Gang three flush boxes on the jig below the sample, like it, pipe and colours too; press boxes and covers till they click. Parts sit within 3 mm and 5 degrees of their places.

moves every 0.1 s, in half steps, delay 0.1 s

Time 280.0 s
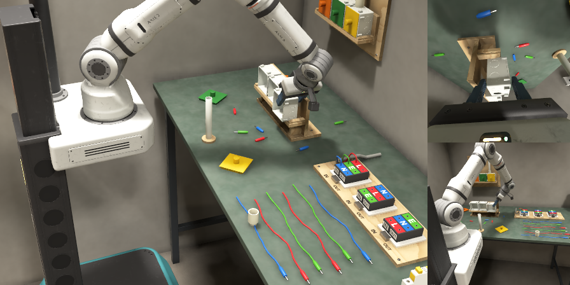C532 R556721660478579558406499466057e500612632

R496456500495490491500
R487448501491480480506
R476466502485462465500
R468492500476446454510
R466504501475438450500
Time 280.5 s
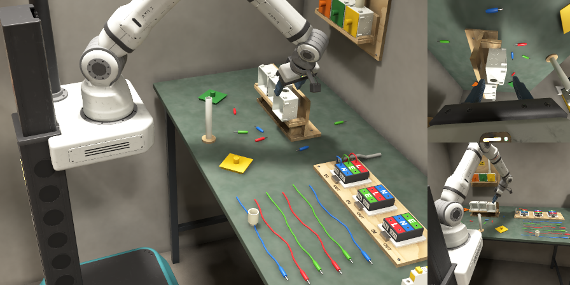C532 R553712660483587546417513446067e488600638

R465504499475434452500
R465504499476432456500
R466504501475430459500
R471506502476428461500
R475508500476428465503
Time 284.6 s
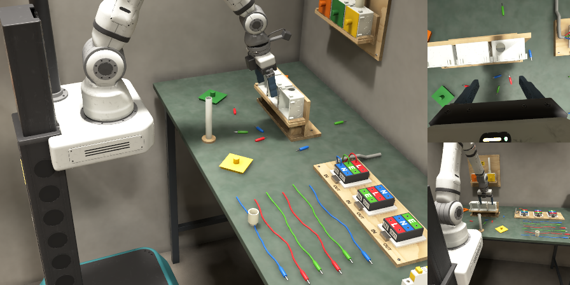C532 R541715667522597507532500405090e468588650

hold
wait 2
R498502485500504500497
R496506463501508502500
R493512433500516504500
R490518405501524506495
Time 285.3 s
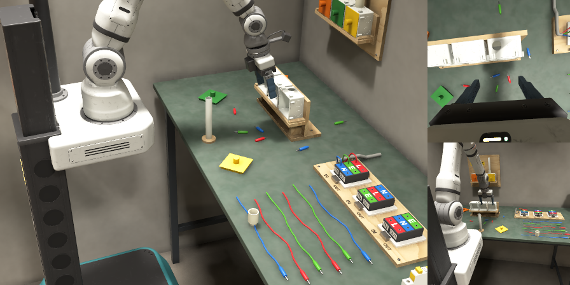C532 R540716662521598507528501404087e468587647

R486522384501530506500
R485524374499532507495
R484524372499532507500
R483524370500532509495
R483524370500534509500
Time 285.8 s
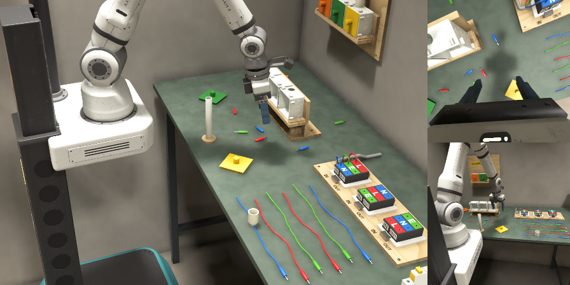C532 R536722630516599503500503400073e472589633

R484524369499534507495
R485524371499532507500
R483524370499532507495
R483524370499534507500
R484524372500534509495
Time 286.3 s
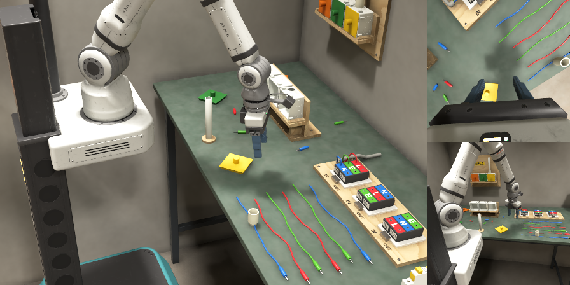C532 R531728595509600500469503405062e476595615

R485522371500534509500
R485522371499532507495
R484522381499530507500
R485520394499528507500
R492514424500520504500
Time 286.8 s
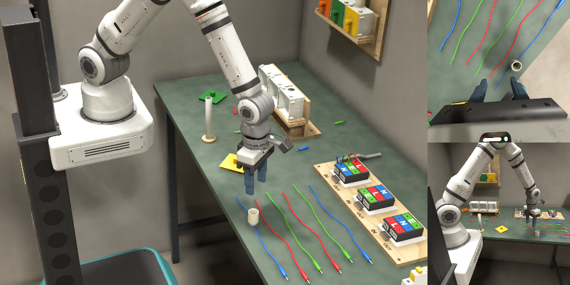C532 R526735562502600500442501419052e478605597

R495508455499512503500
R498502480
R499500494498502501497
R499500498500500500497
hold
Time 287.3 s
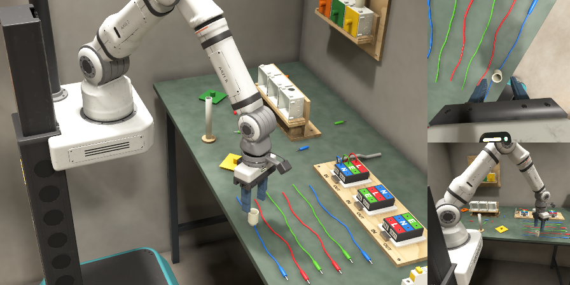C532 R525736553500600500435500424049e479607593

hold
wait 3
R501504506500500500496
R502510512
R500522509497500499496
R499532503497502499496
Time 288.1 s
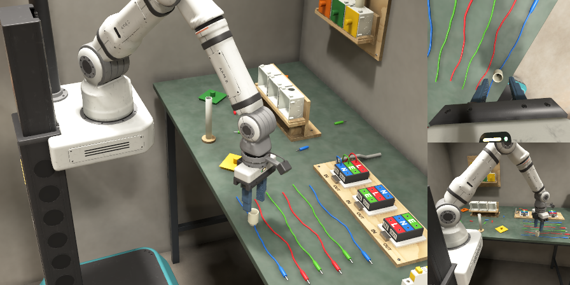C532 R525738555500600500436500423044e480608593

R500538500
R502536499500500500496
R500528500
R500516500
hold
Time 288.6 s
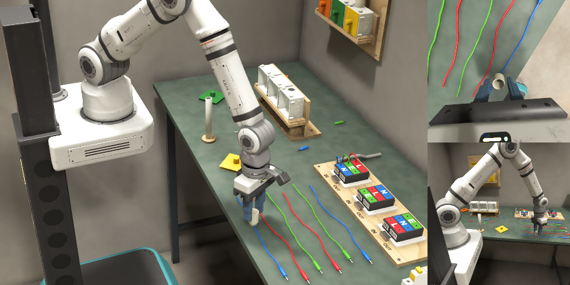C532 R525747555500600499435499424037e483613591

hold
R500500500500500500496
hold
R500500500500500500496
hold
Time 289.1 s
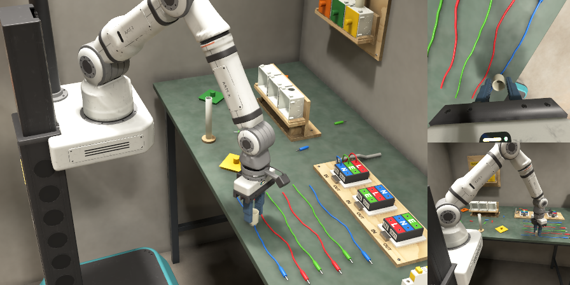C532 R525747555500600499435500424029e483613590

R500500500500500500496
hold
R500500500500500500496
hold
R498500501500500500496
hold
R500500500
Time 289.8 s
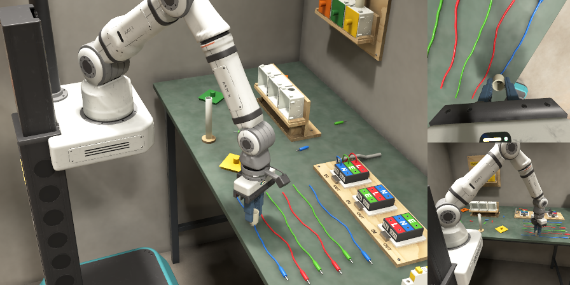C532 R525747555500600499435500424026e483613590

hold
hold
R501488502
R502474508500498500500
R509458536500490500500
R520448569500482500500
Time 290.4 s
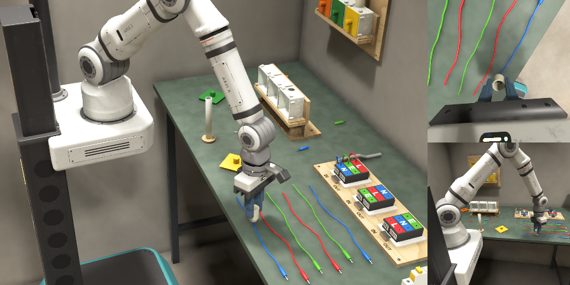C532 R526742558500600499438500422026e482609594

R528444596500476500500
R534446610500470500500
R534446614501470502500
R533446617503470501500
R534448618502470499500
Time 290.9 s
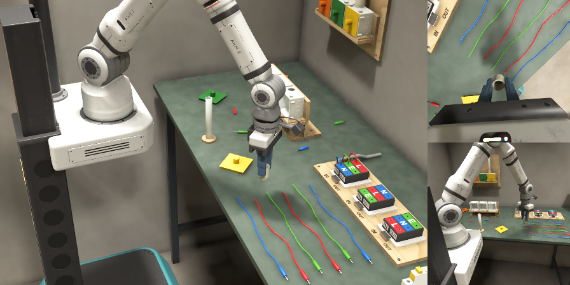C532 R535727587500600499460499408026e480598614

R534450618502468499500
R534452618500468500500
R535454620500470500500
R535458620503470501500
R536462622503470501500
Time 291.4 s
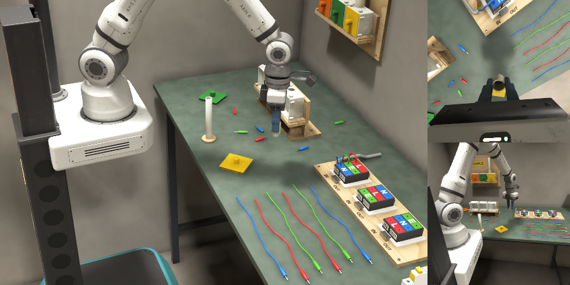C532 R545714619500600499488499401026e477592631

R534468623500470500500
R535470625500470500500
R535476625502470499500
R534484623502470499500
R531496618502470499500
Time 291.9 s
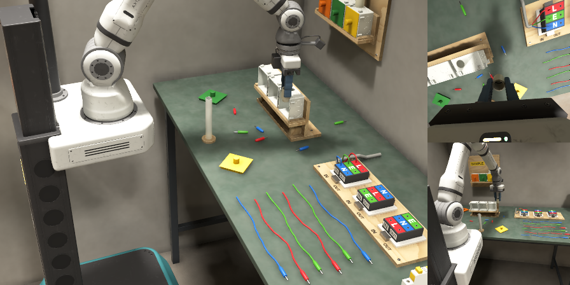C532 R554707653501600499517499401026e479593646

R527504606500474500500
R521506575500482500500
R513504543502490499500
R506502519503494501500
hold
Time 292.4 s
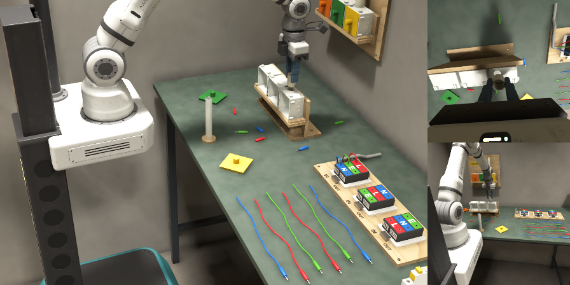C532 R559708671501600499532499405026e484597654

R501502502500500500500
hold
hold
hold
R499502498
R499508498502500499500
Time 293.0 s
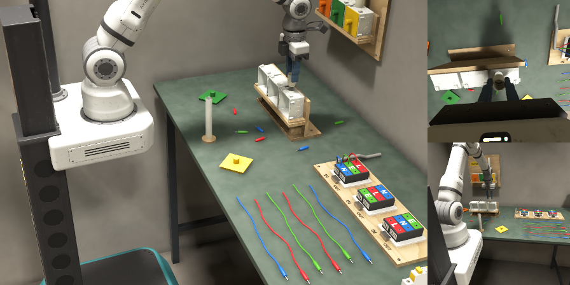C532 R560709671501600499532499405026e484598654

R500514500
R502518499502500499500
R500518500
R500518500
R500514500
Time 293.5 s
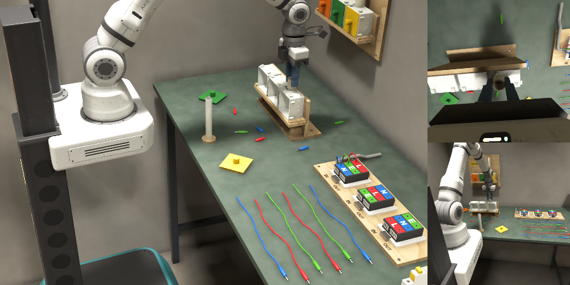C532 R560713671502600501532500405026e485599654

R500508500
hold
hold
R500502500500500500514
hold
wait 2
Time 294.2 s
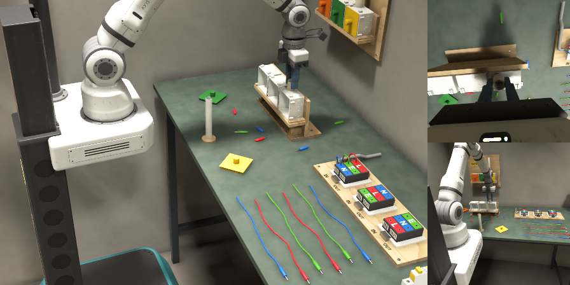C532 R560714671501600501532500405034e486600654

hold
hold
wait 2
R500488500
R497472499
R496450497
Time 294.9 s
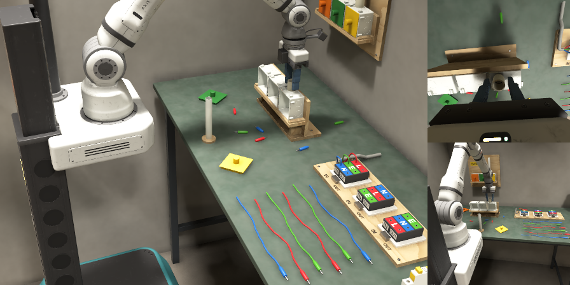C532 R560713671501600501532500405040e485598654

R486436496499500503500
R443460484498500508500
R395494472495500512503
R370512465494498515500
R366518465495498516500
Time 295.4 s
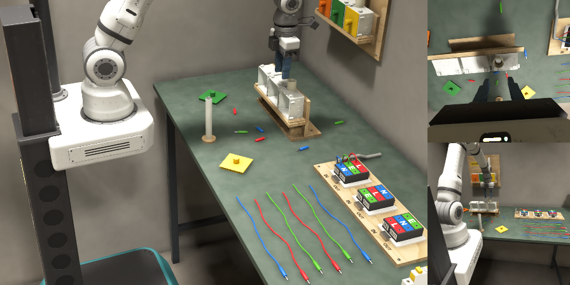C532 R544704667495600498532500405043e471589651

R368520464494500517500
R369520463493500516500
R376518466494498515500
R388516471496498514500
R419512479497500511500
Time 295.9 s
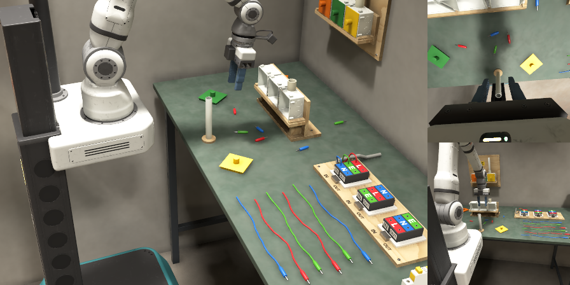C532 R509709658482598493534500406043e456583647

R451508486498500508500
R478504494
R492500498
hold
R500500500
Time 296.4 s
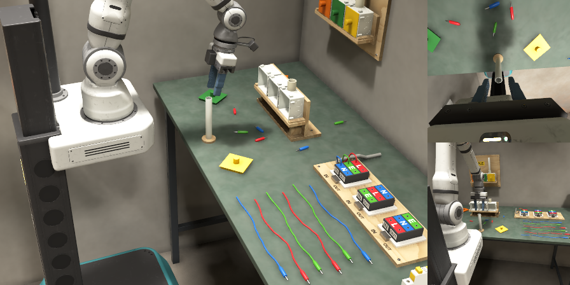C532 R499710655478597492534500406043e454582646

hold
hold
hold
R497510499498500501497
R495522498
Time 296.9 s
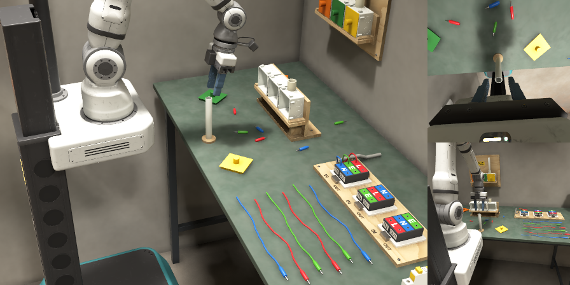C532 R499710655477597492534500406043e455582647

R492534498500500500496
R489542497
R491544496500500500496
R491540496
R494528497
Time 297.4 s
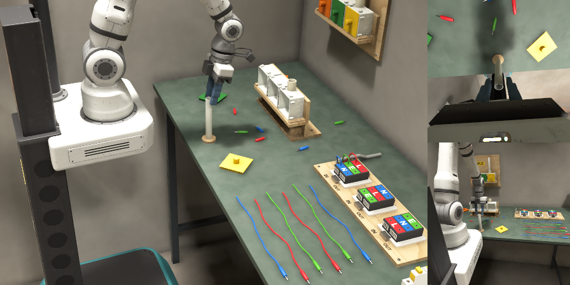C532 R497721654477597492534500406033e463585649

R496516497
hold
R500502500
R500500500500500500496
hold
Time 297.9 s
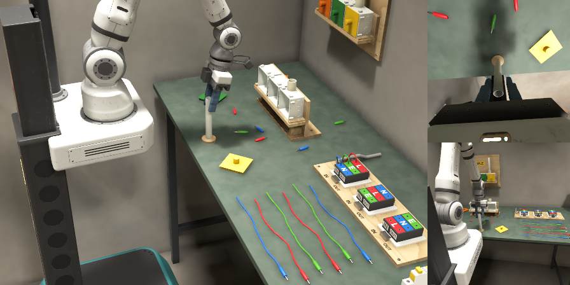C532 R496724654477597492534500406033e465586649

R500500500500500500496
hold
R500500500500500500496
hold
R498498501500500500496
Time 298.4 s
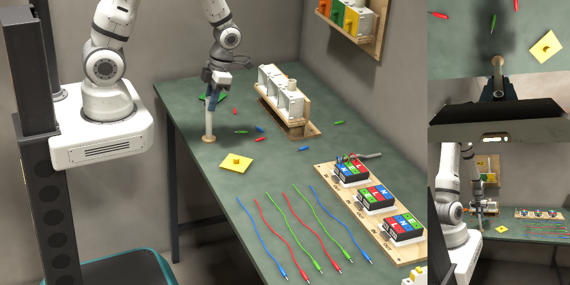C532 R496724654477597492534500406022e465586649

hold
R500500500500500500496
hold
hold
hold
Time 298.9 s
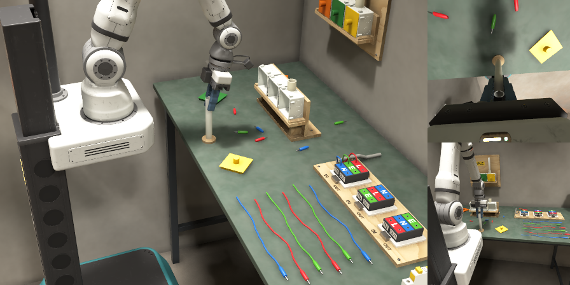C532 R496724654477597492534500406019e465586649

R500488500
R500472500
R498450501
R505430502
R538420511
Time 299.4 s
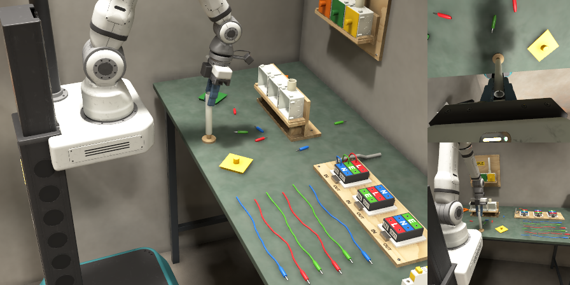C532 R496716654477597492534500406019e455582647

R575420520
R600426527
R609430531500502500500
R612428532
R612430532
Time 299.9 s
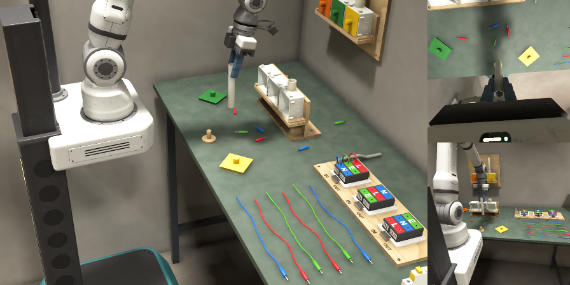C532 R519695660477597492533500406019e460584648

R613436531
R616444532500502500500
R616460532
R608478529
R579492522
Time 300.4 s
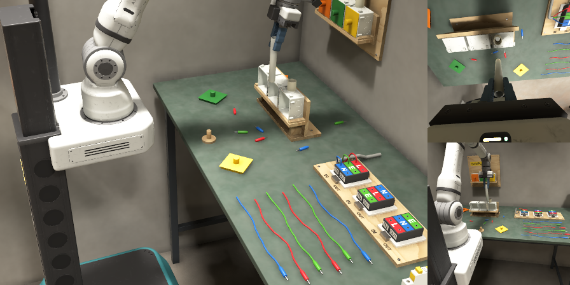C532 R550680668476597492532500405019e480595653

R546500513
R521500504
R508500502
hold
hold
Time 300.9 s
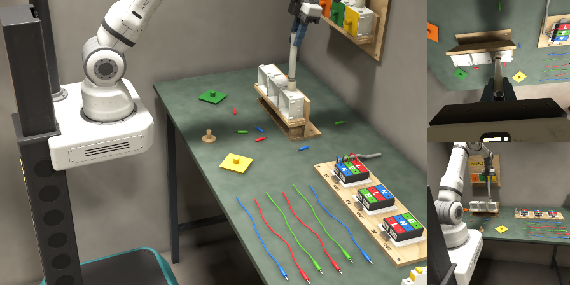C532 R560680671477597492532500405019e485599655

R499500498
hold
hold
hold
R502504499
R502510499
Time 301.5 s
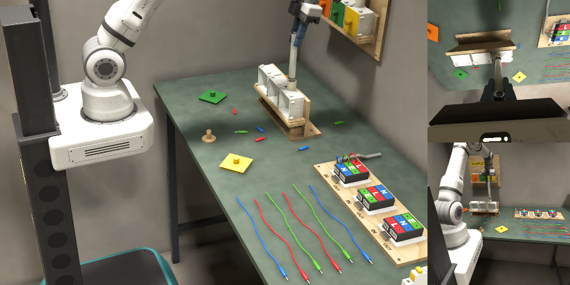C532 R560680671477597492532500405019e486599655

R502518499
R502524499
R500526500
R499524498
R499522498
